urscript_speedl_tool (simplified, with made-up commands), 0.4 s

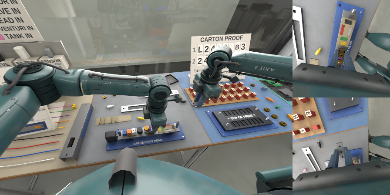R 231 375 345, 0 100 0, 15 0 -99, 17. L 34 425 257, -1 100 0, 15 0 -99, 19. Base. Head -8 45. Camera 1301, 0 71 71, 100 0 0

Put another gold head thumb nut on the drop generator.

right: speedl(in_tool([0.000, 0.000, 0.000, 0.00, 0.00, 0.00]), a=5)
right: rq_move(255)
left: speedl(in_tool([0.000, 0.000, 0.000, 0.00, 0.00, 0.00]), a=5)
left: rq_move(187)
set_base([0.000, 0.000, 0.000])
set_head([0.00, 0.00])
